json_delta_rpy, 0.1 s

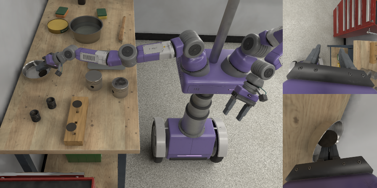R 19 -973 44, -2 -84 -54, 50 -48 72, 8. L 433 -43 182, 41 -41 -82, -18 -91 37, 60. Camera 1114 -528 1064, -67 8 -74, 4 100 7

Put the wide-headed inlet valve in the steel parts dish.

{"right": {"grip": 0.25}}
